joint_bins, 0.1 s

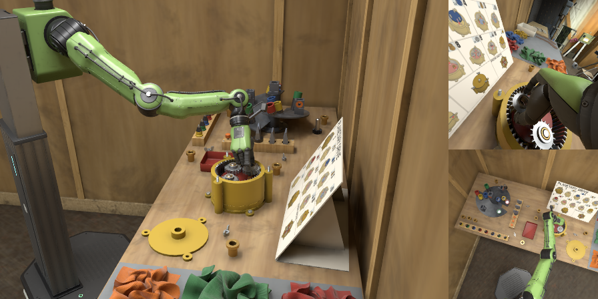R joints 31 48 50 -93 114, 414 -690 120, 16 -19 -97, -76 -65 0, 32, tips 14 15 124, 15 78 125, 7 45 63, -10 43 56. Torso joints 739. Base. Camera -371 -1638 782, 52 73 -44, 81 -59 -2

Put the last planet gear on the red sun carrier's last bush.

127 128 128 129 128 44 128 128 128 128 128 128 128 128 128 128 128 128 128 128 128 128
